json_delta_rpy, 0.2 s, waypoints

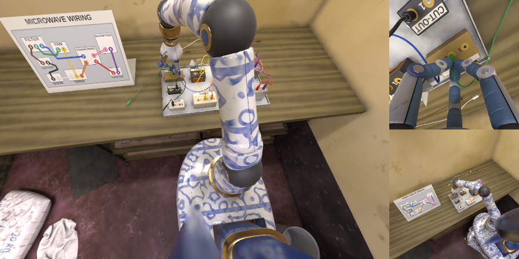R 568 180 919, 10 8 -99, 88 46 12, 2, tips 0 -12 147, 6 4 146, -6 5 147. Base. Head -7 66. Camera -1 144 1455, 41 -5 -91, -12 -99 0

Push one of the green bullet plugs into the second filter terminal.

{"arm": {"position": {"x": -0.6, "y": -0.1, "z": -1.8}, "rotation": {"roll": -0.7, "pitch": 1.3, "yaw": 0.0}, "grip": 0.04, "thumb": {"thumb_x": 0.0, "thumb_y": 2.2, "thumb_z": 0.0}, "index": {"index_x": 5.0, "index_y": 1.0, "index_z": 0.0}, "middle": {"middle_x": -4.0, "middle_y": 0.0, "middle_z": -1.0}}, "base": {"forward": -0.5, "left": -0.9, "turn_left": 0.0}}
